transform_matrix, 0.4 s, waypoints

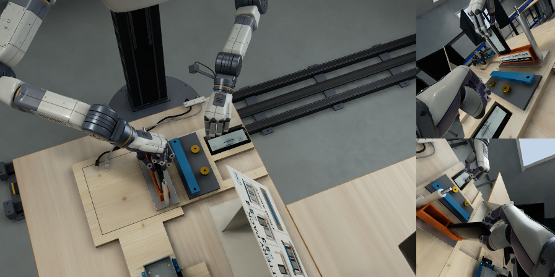R 578 -139 186, 43 2 -90, 1 100 2, 11, tips 16 34 124, 24 59 125, 7 59 125, -10 43 55, -22 42 50. L 488 50 85, 37 -26 -89, -73 51 -45, 0, tips 21 -45 81, 17 -48 125, 6 -43 75, -10 -40 66, -22 -39 60. Camera 1143 -249 1340, -45 20 -87, 37 93 2
right matrix: -0.902 0.006 0.433 0.578 0.014 1.000 0.015 -0.139 -0.432 0.020 -0.901 0.186; gripper: 0.011; thumb: 0.016 0.034 0.124; index: 0.024 0.059 0.125; middle: 0.007 0.059 0.125; ring: -0.010 0.043 0.055; little: -0.022 0.042 0.050
left matrix: -0.571 -0.731 0.374 0.488 -0.821 0.508 -0.259 0.050 -0.001 -0.455 -0.891 0.085; gripper: 0.000; thumb: 0.021 -0.045 0.081; index: 0.017 -0.048 0.125; middle: 0.006 -0.043 0.075; ring: -0.010 -0.040 0.066; little: -0.022 -0.039 0.060

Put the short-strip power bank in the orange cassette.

right matrix: -0.901 0.006 0.433 0.578 0.014 1.000 0.015 -0.138 -0.433 0.020 -0.901 0.176; gripper: 0.000; thumb: 0.016 0.047 0.119; index: 0.023 0.054 0.124; middle: 0.006 0.052 0.122; ring: -0.011 0.044 0.055; little: -0.021 0.041 0.051
left matrix: -0.571 -0.731 0.374 0.488 -0.821 0.509 -0.259 0.050 -0.001 -0.455 -0.891 0.085; index: 0.017 -0.049 0.125
